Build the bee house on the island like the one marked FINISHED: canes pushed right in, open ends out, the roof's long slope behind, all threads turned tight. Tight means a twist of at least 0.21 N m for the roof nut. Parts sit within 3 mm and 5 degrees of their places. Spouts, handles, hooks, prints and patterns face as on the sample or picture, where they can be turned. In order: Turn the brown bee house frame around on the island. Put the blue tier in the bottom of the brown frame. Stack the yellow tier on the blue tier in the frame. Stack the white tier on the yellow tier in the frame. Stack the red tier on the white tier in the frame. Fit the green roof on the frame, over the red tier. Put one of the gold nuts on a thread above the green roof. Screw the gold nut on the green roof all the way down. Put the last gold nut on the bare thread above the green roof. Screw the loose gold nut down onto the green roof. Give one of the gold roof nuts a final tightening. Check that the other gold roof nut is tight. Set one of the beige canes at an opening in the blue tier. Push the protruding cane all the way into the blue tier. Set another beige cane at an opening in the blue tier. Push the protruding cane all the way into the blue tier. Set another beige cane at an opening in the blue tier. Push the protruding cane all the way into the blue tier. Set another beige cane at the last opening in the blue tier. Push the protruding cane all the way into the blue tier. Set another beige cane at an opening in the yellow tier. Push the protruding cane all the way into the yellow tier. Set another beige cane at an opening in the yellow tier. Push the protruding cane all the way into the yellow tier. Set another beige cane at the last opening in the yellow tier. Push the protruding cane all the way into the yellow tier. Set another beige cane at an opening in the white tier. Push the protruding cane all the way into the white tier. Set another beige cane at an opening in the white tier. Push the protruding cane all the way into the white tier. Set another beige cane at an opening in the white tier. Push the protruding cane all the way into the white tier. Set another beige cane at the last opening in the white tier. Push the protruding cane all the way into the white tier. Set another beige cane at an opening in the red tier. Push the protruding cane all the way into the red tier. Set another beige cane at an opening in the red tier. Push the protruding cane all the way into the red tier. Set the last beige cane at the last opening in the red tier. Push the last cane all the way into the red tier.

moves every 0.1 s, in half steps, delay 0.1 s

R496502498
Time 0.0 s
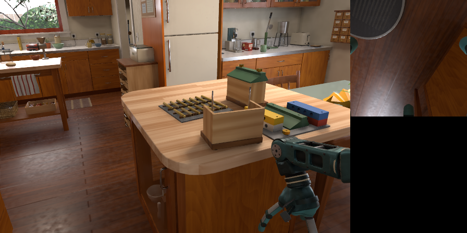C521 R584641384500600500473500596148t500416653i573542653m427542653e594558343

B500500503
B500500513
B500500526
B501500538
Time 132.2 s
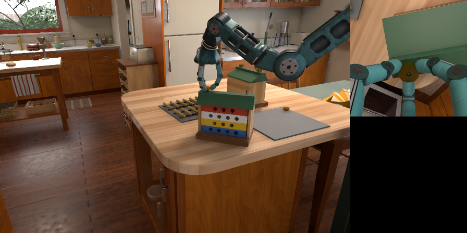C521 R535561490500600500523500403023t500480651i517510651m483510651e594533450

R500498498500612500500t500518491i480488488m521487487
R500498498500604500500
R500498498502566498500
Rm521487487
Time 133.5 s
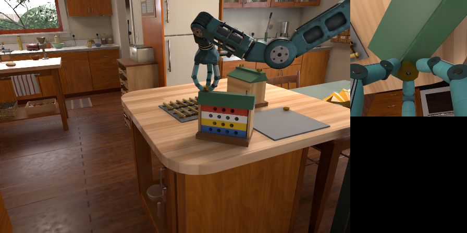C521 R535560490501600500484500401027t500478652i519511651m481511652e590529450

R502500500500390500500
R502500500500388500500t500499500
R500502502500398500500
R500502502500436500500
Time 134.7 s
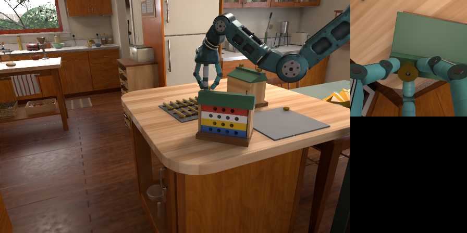C521 R535561490501600501571500429028t500478652i519511652m481511652e598536452

R500500498500590500500t500517492i479488488m522487488
R500500500500606500500t500517492m521488488
R500498500500610500500t500519491i479488488m522487487
R500498502502612500500t500520490i478487486m523486485
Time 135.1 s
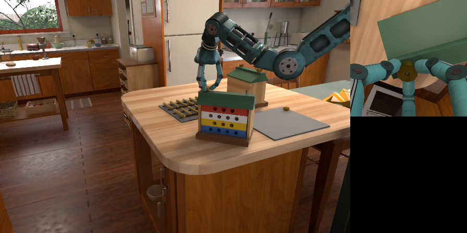C521 R535561490500600500513500401023t500479652i515509650m483510651e591531450

R500498502502604500500t500521490
R500498502502564500500t500520490i479488487m522487486
Rt500519491i480488488m522487487
R502498502500504500500t500518491i481488488m521487487
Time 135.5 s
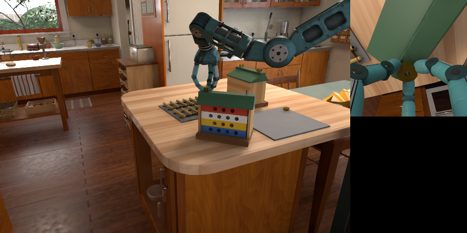C521 R535561490501600501455501411022t500479652i515509651m483510651e585523451

Rm520488488
Rt500517492i482489489m520488488
R502498502500496500500t500513494i486491492m515491492
R502496502500490500500t500505498i495497498m505497498
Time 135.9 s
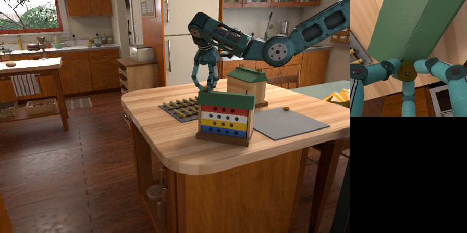C521 R535561490501600501454501411023t500479652i515509651m483510651e585523451

R502496502500478502500t500499500i501500500m499500500
R502498502498442502500t500499500
R502498502498406500500t500498500i501501500m499501500
R502500502500392500500t500498500i501501500m498501500
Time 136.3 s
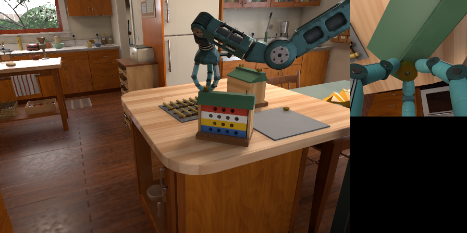C521 R535561490500600500483500401027t500477652i518510652m481511652e590529450

R500500500500390500500i501500499
R500500500500388500500m499501499
R500500500500396500500
R500500502500436502500
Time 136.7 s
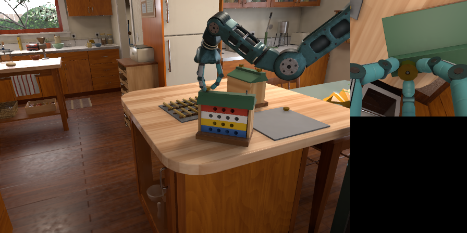C521 R535561490501600500561500421030t500476652i519511651m480512651e598536452

R500500502500478502500
Ri501501501m499500501
Rt500499500i502501501
Rt500502501i501501502
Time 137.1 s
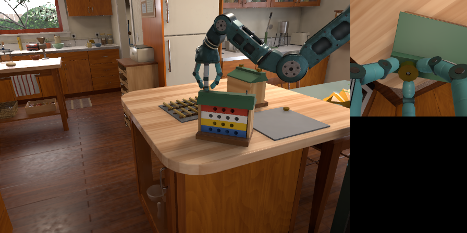C521 R535560491500600501575500434031t500476652i519511651m479512651e599537453

R502500498500504500500t500504500i498499501m503498500
R502502500500508500500m503498501
R500502500500510500500t500501500
R500500498500516498500t500505498i494497497m505497498
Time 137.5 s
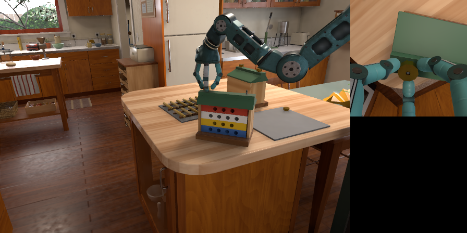C521 R535561491500600501572500431028t500478652i519511652m481511652e599537452

R500500498500550498500t500512495i487492493m513493493
R500500498500588500500t500514494i485491492m514492491
R500500498500608502500
R498498498500612500500t500513494i485491492m515491491
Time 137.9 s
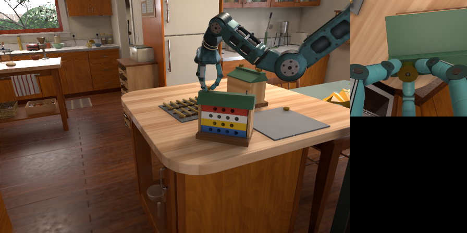C521 R535561490500600500533500406024t500480652i517510651m482510651e594533450

R498498498502612500500t500513494
R498498500502604500500t500514493i484491491m516490491
R500498500502564500500
R500498500500524500500m517490490
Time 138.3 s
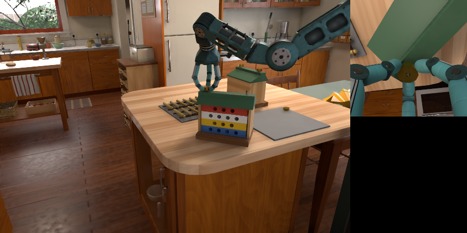C521 R535561490500600501458500409023t500480651i516509651m482510651e586524451

Rt500514493i483490490m518490490
Rt500515493
Rm518489489
hold
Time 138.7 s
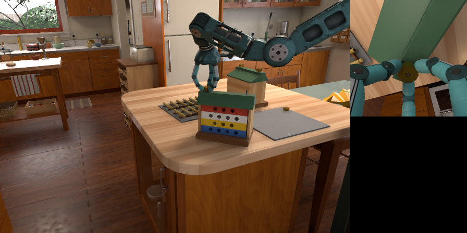C521 R535561490500600500454500411023t500480651i516509651m482510651e586523451

R498496502
hold
hold
R498494502500492500500t500508497i491495496m510494496
R498494502500478500500t500499500i499500500m501500500
